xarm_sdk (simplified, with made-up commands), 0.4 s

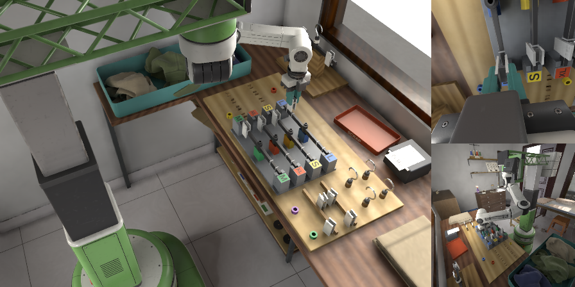R 727 128 151, 0 0 -100, -100 -1 0, 18. Base. Camera -27 -802 1223, 28 60 -75, 90 -44 -2
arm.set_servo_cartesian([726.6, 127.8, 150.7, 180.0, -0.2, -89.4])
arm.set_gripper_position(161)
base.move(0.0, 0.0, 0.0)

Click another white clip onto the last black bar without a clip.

arm.set_servo_cartesian([727.0, 127.9, 143.1, 180.0, -0.2, -89.9])
arm.set_gripper_position(0)
base.move(0.1, -0.1, 0.0)
